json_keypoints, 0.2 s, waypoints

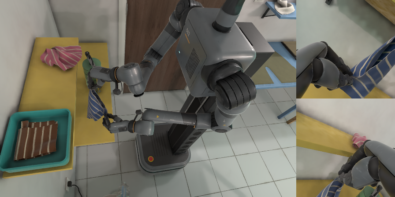R 526 -19 357, 40 -6 -92, 77 -53 37, 0, tips 19 40 124, 24 50 125, 6 41 121, -14 43 56. L 472 40 172, 49 -82 -30, -86 -51 0, 0, tips 16 -39 125, 24 -51 125, 6 -51 124, -14 -42 57. Base. Camera 456 503 1026, -21 -53 -82, -97 18 14
{"right": {"points": [477.9, -11.1, 467.1, 517.9, -13.7, 353.6, 533.2, -24.2, 361.0], "thumb": [18.6, 40.2, 124.1], "index": [23.8, 50.5, 124.9], "middle": [5.6, 40.7, 121.1], "ring": [-13.6, 42.7, 56.1]}, "left": {"points": [413.1, 138.4, 207.9, 463.2, 34.9, 172.0, 480.3, 45.1, 172.0], "thumb": [16.4, -39.4, 124.7], "index": [23.8, -51.1, 125.1], "middle": [5.6, -50.9, 124.3], "ring": [-13.5, -42.4, 56.7]}, "base": [0.0, 0.0, 0.000]}

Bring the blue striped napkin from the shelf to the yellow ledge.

{"right": {"points": [477.9, -11.3, 467.3, 517.9, -13.8, 353.7, 533.2, -24.4, 361.1], "thumb": [20.9, 71.3, 108.9], "index": [22.7, 31.9, 116.7], "middle": [5.6, 33.4, 116.1], "ring": [-13.4, 42.7, 56.0]}, "left": {"points": [412.8, 138.4, 209.2, 455.5, 30.9, 172.7, 486.8, 49.5, 172.7], "thumb": [16.4, -22.5, 123.6], "index": [25.8, -70.5, 126.3], "middle": [5.6, -69.1, 124.3], "ring": [-13.5, -40.4, 64.9]}}
